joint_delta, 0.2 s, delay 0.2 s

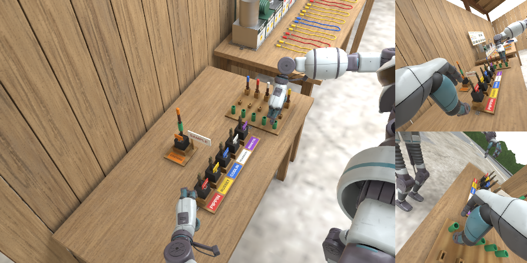R joints 42 64 -38 101 100 -72 -75, 543 -360 81, 0 -1 -100, -5 100 -1, 35, tips 22 20 153, 21 97 155, 8 55 93. L joints 6 84 -15 116 160 -25 -86, 540 319 215, 22 -52 -83, -59 60 -54, 68, tips 21 -14 153, 30 -102 155, 6 -102 155. Torso joints 520. Base. Camera 150 735 1242, 42 -52 -74, -82 -57 -7

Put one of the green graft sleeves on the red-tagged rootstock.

R491485493479493503480486t499510500i501488500m500500500 L499500501500501500499501t500500500m500500500 B500500500
